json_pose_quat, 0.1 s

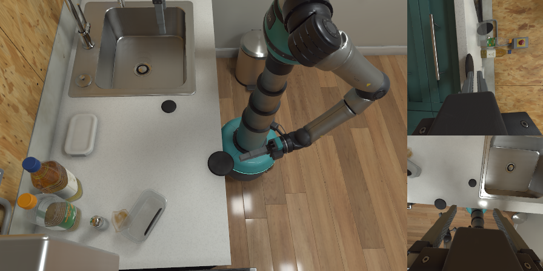R 395 63 422, 0 0 -100, 0 -100 0, 80. L 148 318 29, 96 26 -13, 13 3 99, 7. Camera 323 687 984, -4 -43 -90, -100 4 2
{"right": {"position": [0.395, 0.063, 0.422], "rotation": [0.001, -1.000, 0.000, 0.000], "gripper": 0.080}, "left": {"position": [0.148, 0.318, 0.029], "rotation": [0.400, 0.459, 0.596, 0.523], "gripper": 0.007}}

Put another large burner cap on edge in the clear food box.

{"right": {"position": [0.396, 0.063, 0.422]}, "left": {"position": [0.145, 0.318, 0.010], "rotation": [0.424, 0.438, 0.569, 0.552], "gripper": 0.028}}
